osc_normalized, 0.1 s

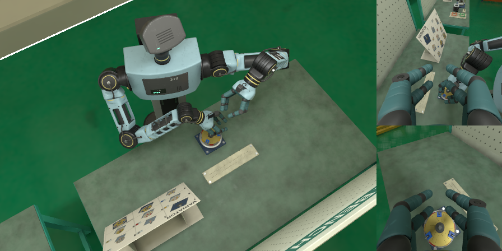R 301 224 187, 12 74 -66, 99 -16 0, 23, tips 19 -20 131, 19 20 131, -19 20 131, -19 -20 131. L 337 222 417, 44 -62 -65, -82 -57 0, 23, tips 18 20 131, 19 -20 131, -19 -20 131, -19 20 131. Base. Camera 816 4 1463, -39 5 -92, 16 99 -2

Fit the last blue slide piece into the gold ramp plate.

done
